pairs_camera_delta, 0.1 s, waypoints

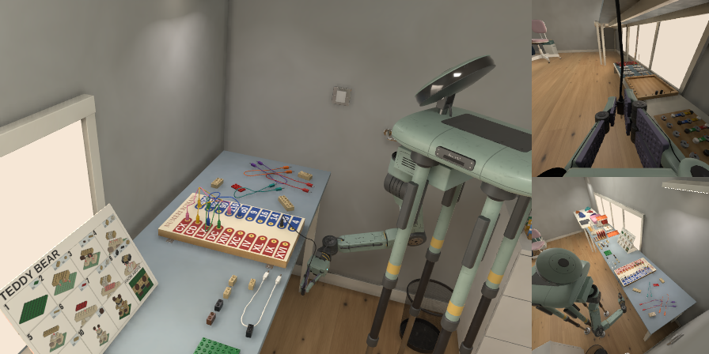R 164 451 1781, -50 59 -63, -86 -29 41, 12. Base. Camera 1749, 7 -88 -47

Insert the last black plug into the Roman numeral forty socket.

position x=+32 y=-39 z=+14 rotation rx=-0.1 ry=-3.8 rz=-1.8 grip=-11 | base forward=+0 left=+0 turn_left=+0.0
